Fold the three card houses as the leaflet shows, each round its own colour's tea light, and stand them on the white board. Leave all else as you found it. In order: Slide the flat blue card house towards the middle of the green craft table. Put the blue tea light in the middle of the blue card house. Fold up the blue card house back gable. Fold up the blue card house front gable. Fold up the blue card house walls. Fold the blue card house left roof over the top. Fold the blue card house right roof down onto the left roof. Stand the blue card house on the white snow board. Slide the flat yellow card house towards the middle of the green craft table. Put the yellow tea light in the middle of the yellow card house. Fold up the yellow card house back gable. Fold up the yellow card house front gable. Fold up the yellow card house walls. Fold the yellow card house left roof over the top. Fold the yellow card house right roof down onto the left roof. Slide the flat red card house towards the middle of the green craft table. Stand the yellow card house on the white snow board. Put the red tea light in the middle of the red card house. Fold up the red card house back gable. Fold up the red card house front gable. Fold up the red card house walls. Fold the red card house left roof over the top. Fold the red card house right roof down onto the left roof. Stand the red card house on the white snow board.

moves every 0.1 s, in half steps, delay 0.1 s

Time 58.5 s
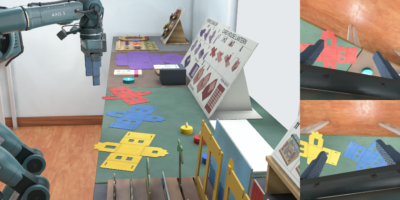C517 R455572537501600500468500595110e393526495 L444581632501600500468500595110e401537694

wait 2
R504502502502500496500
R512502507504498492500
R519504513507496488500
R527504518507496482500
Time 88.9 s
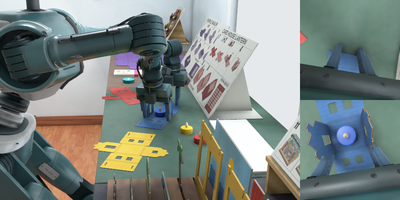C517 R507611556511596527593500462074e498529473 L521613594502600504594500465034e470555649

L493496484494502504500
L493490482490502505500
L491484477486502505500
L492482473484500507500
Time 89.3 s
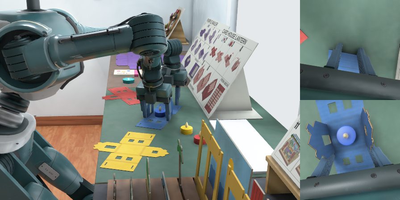C517 R507611556511596527593500462074e498529473 L520612594502600504594500465034e470554650

L492484473484500507500
L490490471482502507500
L492494473477502509500
L495496484471500510500
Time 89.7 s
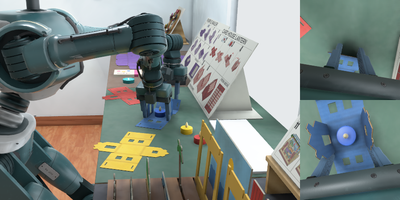C517 R507611556511596527593500462074e498529473 L519607590498600493593500464034e470554650

L498496492465500514500
L500496496463500514500
L500496496463500514500
L498492494463498514500
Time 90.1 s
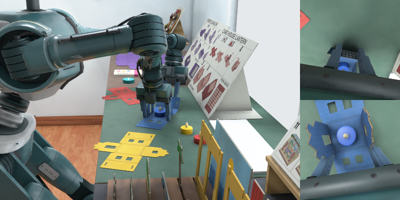C517 R507611556511596527593500462074e498529473 L518606588488595470593500464034e467557653

L498490492463500514500e488514507
L497484488465500512500e492510506
L495476484469500510500
L491472475479500509500
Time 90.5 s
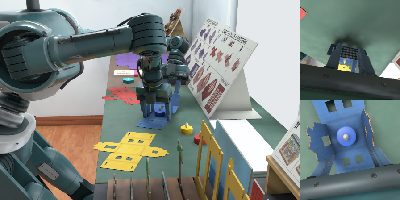C517 R507611556511596527593500462074e498529473 L517603586480582446593500464034e464560654

L490472469
L486476461498500502500
L486480459
L487488457500500500500
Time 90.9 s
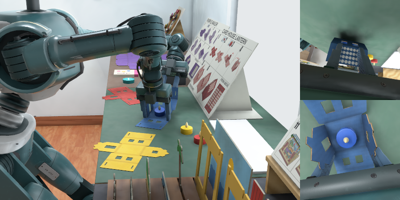C517 R507611556511596527593500462074e498529473 L515597579477576439593500464034e464561654

L487494457502500498500
L486500461506500498500
L490508469508500498500
L495518482
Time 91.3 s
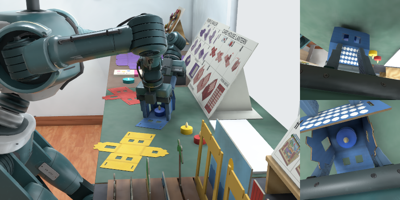C517 R507611556511596527593500462074e498529473 L511595570478577441593500464034e467561652

L498526494e500504498
L502524506e496500504
L504522508e498500502
L503518510e496508502
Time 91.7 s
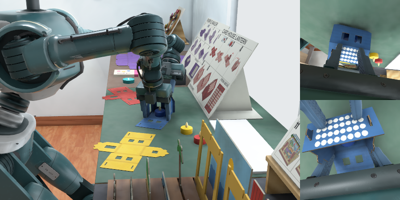C517 R507611556511596527593500463074e498529473 L511598569478579442593500464034e467561651

L504514508e496506502
L502512506
L502510504
hold
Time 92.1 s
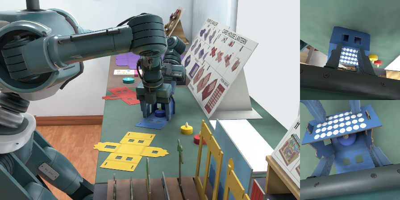C517 R507611556511596527593500463074e498529473 L511600570478578442593500464034e467561652

hold
R500506500500502500507
R498492494498502502500
R488482467490500503500e493476490
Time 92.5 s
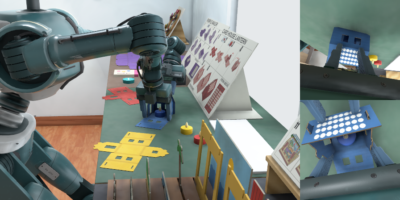C517 R507611556511596527593500462079e498529473 L511600571478578442593500464034e466561652

R478474439480500507500e487462477
R469480420473500510500
R467488412469500512460
R467498414469500512460
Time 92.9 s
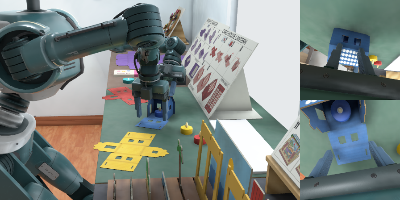C517 R501607543505599512593500462080e496523469 L511600571478578442593500464034e466562652

R470510424473500510460
R481524455484500507468
R493532484
R498528498
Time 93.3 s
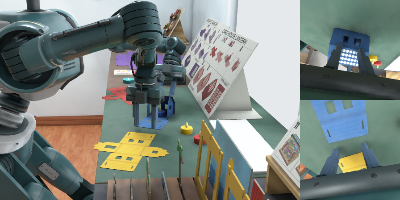C517 R496610530499600497593500462044e495521465 L511600571478578442593500464034e466561652

R502518504
R505508512
R507508518
R509506523
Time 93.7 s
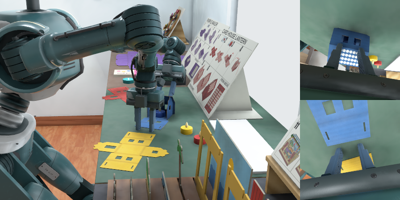C517 R496612530498600496593500462035e496523466 L511600571478579442593500464034e467561652

R509504523
R509500517504500498500
R507496510508500496500
R505488510516500493500e493492478
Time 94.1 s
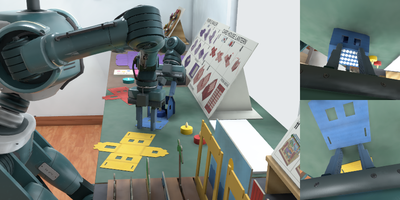C517 R497612533499600497593500462035e496524469 L512600571478579442593500464034e466561652

R505480510525500491500e488488463
R505478510531500488500
R505480512535502486500
R507482512539500484500
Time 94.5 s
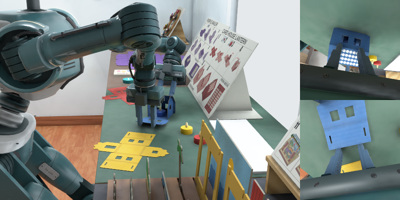C517 R498609534506599514593500462035e494522461 L512600571478579442593500464034e466561652

R507486512539500484500
R505490510537500486500
R503490510537500486500
R503490510537500484500
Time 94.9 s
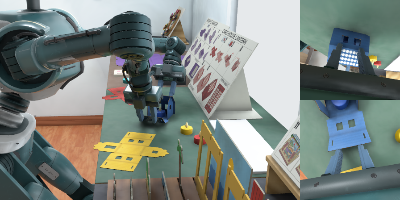C517 R499606537516590540593500462035e490526448 L512601571478579442593500464034e466561652

R503488512535500486500
R507482518527500490500e486530469
R511474525518500493500e496508494
R512472531
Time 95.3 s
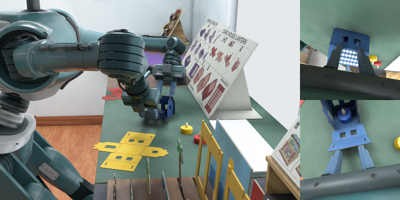C517 R500603539524578558593500462035e486534438 L512601571478579442593500464034e466561652

R514474535
R516480539
R517484543
R519490545
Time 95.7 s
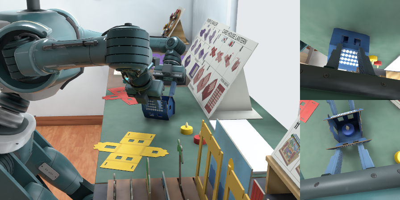C517 R503598546525576561593500462035e488532443 L511601571478578442593500464034e466561652

R517496543496500502500e521482549
R516502537494500504500
R512504531494500504500 L500504500
R507514516496500502500 L498506496
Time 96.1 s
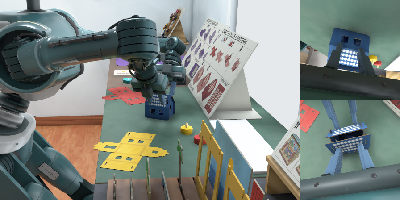C517 R507596556524577559593500462035e493529453 L511601571478578442593500464034e466562652

R502518506 L498508494
R500516500
hold
hold
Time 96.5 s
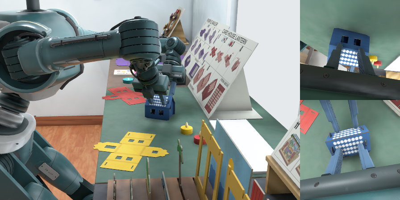C517 R508598558523578558593500462035e494529456 L511601571478579442593500464034e467562652

R495492486 L504488508
R490474469496500502531 L507466518502498500540
R489472445494498500500e473468454 L507450514502482500540
R489490421488494499500e464470440 L502452504504466500540
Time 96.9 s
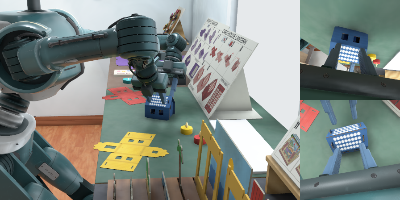C517 R507595555523579557593501462041e493528453 L512598572478579442594500465040e466560652

R490504401478486503500e458472437 L500460496504450500540
R489506389468480506500e455474441 L496468492506436502532
R485506383464476506500e455480447 L492474492506430504500
R483506383462474506500 L487480489506430504500
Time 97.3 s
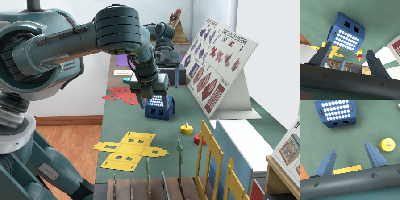C517 R504595532516588544596497473066e484522440 L512588572502581442600502506080e461555658

R485506383461474508500 L483488489506430504500
R485504381461474508500 L479494489506430504500
R485504381462476506500 L479498489506430502500
R487502385462476506500e464492470 L477500489506428502500
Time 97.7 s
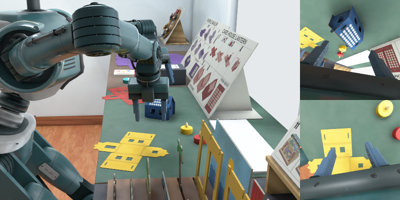C517 R500595511506597525599496490066e475521430 L509586570525583451587503549090e457551661

R490500403468480506500e471498476 L477504491506428504500
R493500423474484504500e479516477 L476508493506432504500
R495502456e489518485 L477514491506446502500
R497502484494496502500 L477518491504462502500
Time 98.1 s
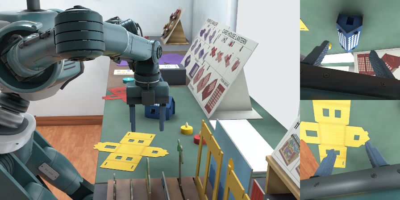C517 R498596489500600501600500506066e468522423 L503587568545586475547500588090e464549656

L486514495500480502500
R502500500
L498502500
hold
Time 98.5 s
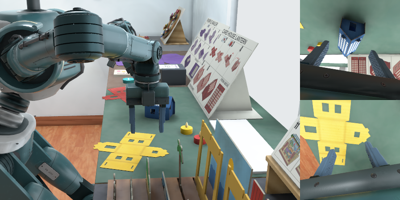C517 R498596488500600500600500508066e467522423 L500589567547586482535500594090e469550651

L502506498
L516530493502500500500
L531554488
L537566486e511530483
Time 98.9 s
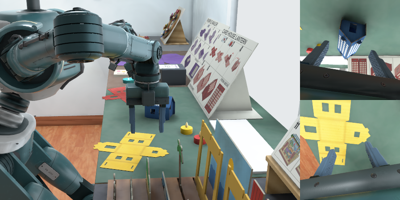C517 R498596488500600500600500507066e468522423 L503593566547587482536500593090e470551651

L535564486e509526486
L529550490
L520534493
L510518497
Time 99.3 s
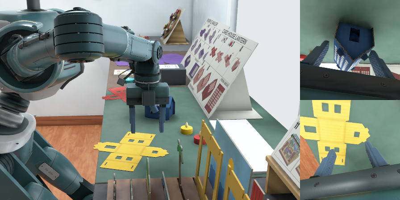C517 R498596488500600500600500507066e468522423 L510605563547587482536500593090e472557647

L502506498
hold
L500500500500500500473
hold
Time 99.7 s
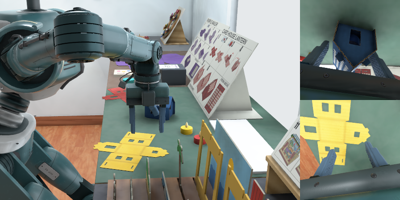C517 R498596488500600500600500507066e468522423 L510607562547587482536500593090e472558647

hold
hold
hold
hold
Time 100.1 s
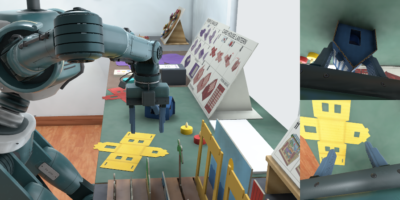C517 R498596488500600500600500507066e468522423 L510607563547587482536500593064e472558647

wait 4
L498498500
hold
hold
hold
R489506523500512500540 L500474498
R475512549500524500540 L502444498
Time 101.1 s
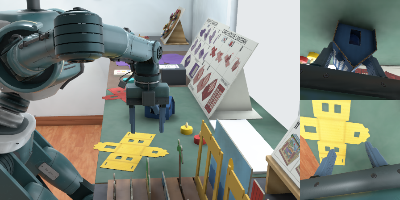C517 R498596488500600500600500507066e468522423 L510607563547587482536500593064e472558647

R468516562500534500540 L508422492500498500500
R466518564500538500532 L517414481500494500500
R470514558500532500500 L535430458500488500500e543462450
R477510545502520500500 L552458441500484500500e553472425
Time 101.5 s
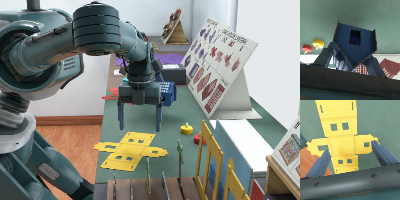C517 R492599500500600500599500485096e476520432 L512592561547586483534500594064e476551644

R489506523502510500500 L568482436500480500500e551482415
Re502496506 L578494439500480500500
L585498449500480500500
R500500500 L593500457500480498500
